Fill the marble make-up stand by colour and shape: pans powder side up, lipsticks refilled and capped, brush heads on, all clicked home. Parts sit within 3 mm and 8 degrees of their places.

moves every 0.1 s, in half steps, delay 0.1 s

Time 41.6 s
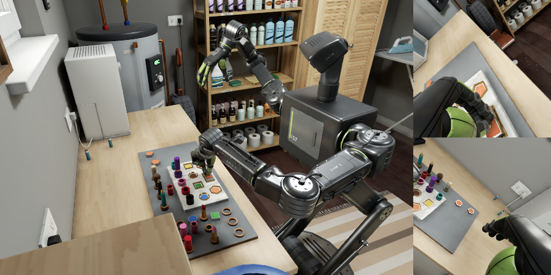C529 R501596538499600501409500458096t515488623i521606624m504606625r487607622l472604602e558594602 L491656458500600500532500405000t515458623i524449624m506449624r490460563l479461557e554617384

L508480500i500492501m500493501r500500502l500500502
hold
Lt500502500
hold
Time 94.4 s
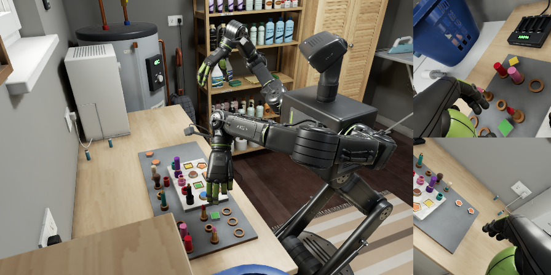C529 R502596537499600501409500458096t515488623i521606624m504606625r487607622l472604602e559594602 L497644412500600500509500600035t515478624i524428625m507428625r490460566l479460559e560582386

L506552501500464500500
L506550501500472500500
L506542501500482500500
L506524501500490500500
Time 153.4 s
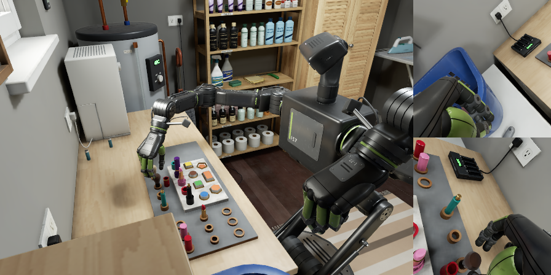C529 R447647451499600500453500412038t515520624i524573625m507573625r490540566l479539560e496611542 L542593336500600499597500524000t515459623i524451625m506450625r490459561l478460555e628593352

R504556503t500505500i500497500m500495500
R504546503
R506530503i500497500m500495500
R506516503t500504500i500497500m500495500
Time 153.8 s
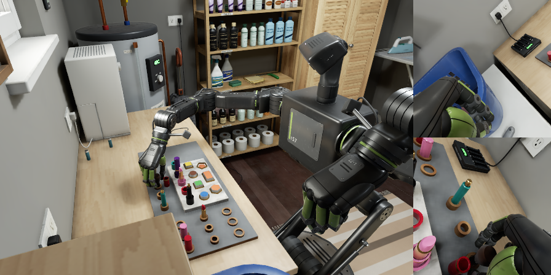C529 R447657451499600500453500412030t515524624i524570625m507569625r490540566l479539560e496616542 L542593336500600499597500524000t515459623i524451625m506450625r490459561l478460555e628593352

Ri500497500m500495500
Rt500503500i500497500m500495500
Rt500503500i500497500m500495500
Rt500503500i500497500m500495500
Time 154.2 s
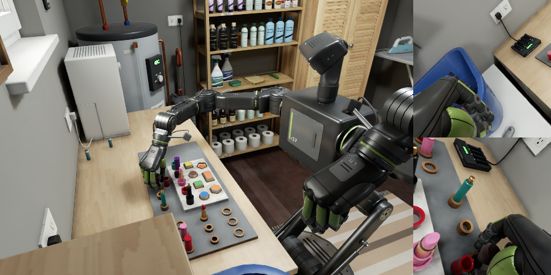C529 R447658451499600500453499412022t515528624i524567625m507563625r490540566l479539560e497617543 L542593336500600499597500524000t515459623i524451625m506450625r490459561l478460555e628593352

Rt500503500i500497500m500495500
Rt500504500i500497500m500495500
Ri500497500m500499499
R505500505t499504500i500496500m500500499
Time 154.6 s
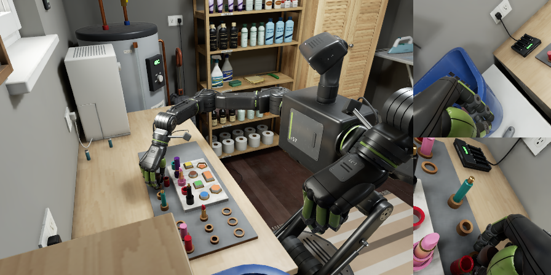C529 R447658450499600500453499412015t516531624i524563625m507559626r490540566l479539560e496617543 L542593336500600499597500524000t515459623i524451625m506450625r490459561l478460555e628593352

Rt500501500i500501500m500497499
R503496505t500505499i499500500m499494499r500500498l500501498
R504476503t500505498i499499499m499493498r500500497l501500497
R508454500t500507498m499493498l501501497
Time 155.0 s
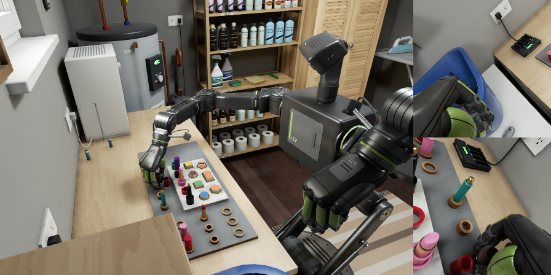C529 R447658451499600500453500412012t516533624i523562625m506559626r490540565l478539559e497617543 L542593336500600499597500524000t515459623i524451625m506450625r490459561l478460555e628593352

R528438483i500497500r500500497l501501497e492474447 Le461490501
R550434465i500499500r500500497e493468442
R564438451l500500498
R571448447r500500497l500500498
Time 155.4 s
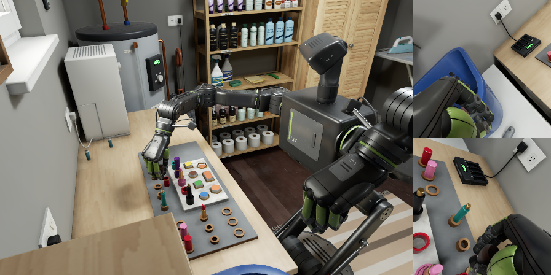C529 R454644445499600500453499412010t516534624i523559624m506558626r490540561l479540555e496610540 L542593336500600499597500524000t515459623i524451625m506450625r490459561l478460555e628593352

R576452443
R576454443r500501497l500501498
R578456444l500501498
R573464449t499506498e503480429
